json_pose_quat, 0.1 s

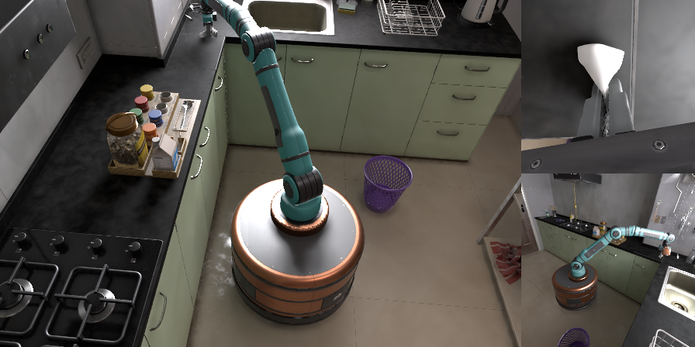R 838 574 841, 0 0 -100, 97 25 0, 4. Base. Camera -1121 21 1953, 68 9 -73, 15 -99 2
{"arm": {"position": [0.838, 0.574, 0.841], "rotation": [0.001, 0.614, 0.789, -0.001], "gripper": 0.004}, "base": [0.000, 0.000, 0.000]}

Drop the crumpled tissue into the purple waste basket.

{"arm": {"position": [0.833, 0.550, 0.887], "rotation": [0.001, 0.614, 0.789, 0.000], "gripper": 0.006}}
